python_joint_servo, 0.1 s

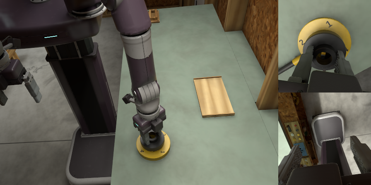R joints -34 29 10 117 0 24 34, 350 3 282, 0 0 -100, 0 -100 0, 94. L joints 30 57 31 87 -5 5 12, 363 369 65, 0 1 -100, 61 -79 -1, 42. Torso joints 894. Base. Camera 829 396 757, -70 -7 -71, 1 99 -11
right.servo_j([-0.585, 0.504, 0.175, 2.040, -0.001, 0.424, 0.586])
right.gripper.move(0.094)
left.servo_j([0.530, 0.989, 0.543, 1.526, -0.092, 0.080, 0.215])
left.gripper.move(0.042)
torso.move(0.894)
base.move(0.000, 0.000, 0.000)

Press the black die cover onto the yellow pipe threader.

right.servo_j([-0.585, 0.503, 0.175, 2.041, -0.001, 0.423, 0.585])
left.servo_j([0.532, 1.009, 0.547, 1.508, -0.101, 0.071, 0.223])
left.gripper.move(0.032)
